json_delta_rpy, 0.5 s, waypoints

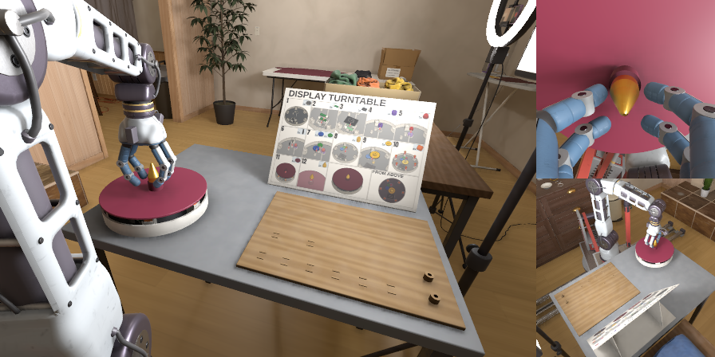R 566 224 854, -3 -1 -100, 49 -87 0, 34, tips 18 -24 146, 18 26 147, -18 23 146, -18 -24 146. Base. Camera 246 -306 1168, 75 47 -48, 55 -83 5

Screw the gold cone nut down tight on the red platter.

{"arm": {"position": {"x": 18.0, "y": -9.2, "z": 0.0}, "rotation": {"roll": -0.1, "pitch": 0.0, "yaw": 68.4}, "grip": 0.26, "thumb": {"thumb_x": 0.0, "thumb_y": -0.4, "thumb_z": 0.0}, "index": {"index_x": 0.0, "index_y": -0.1, "index_z": -0.3}, "middle": {"middle_x": 0.0, "middle_y": 0.9, "middle_z": 0.6}, "ring": {"ring_x": 0.0, "ring_y": -0.9, "ring_z": 0.6}}, "base": {"forward": 0.0, "left": -0.2, "turn_left": 0.0}}
